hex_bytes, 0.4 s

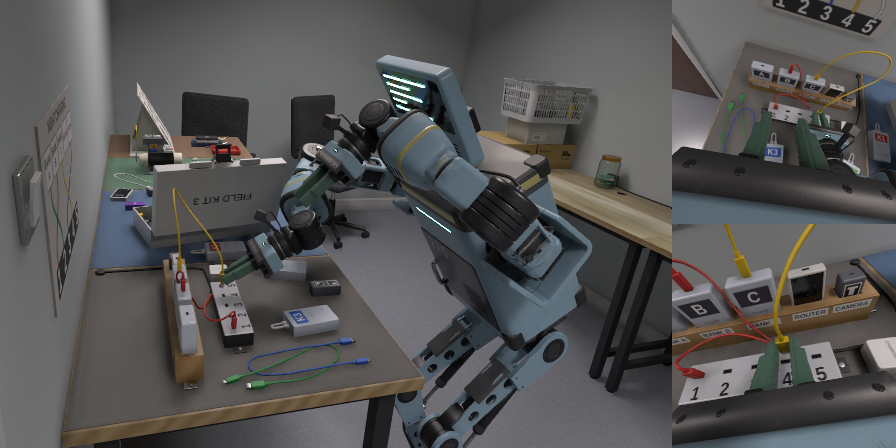R -193 553 1069, -81 50 -30, -35 -1 94, 15. L -33 322 985, -66 71 -25, -35 0 94, 30. Base. Camera 630, 3 35 93, 100 -9 0

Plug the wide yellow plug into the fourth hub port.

7CA7DD807800800800FFF800800800800800800B93800800800
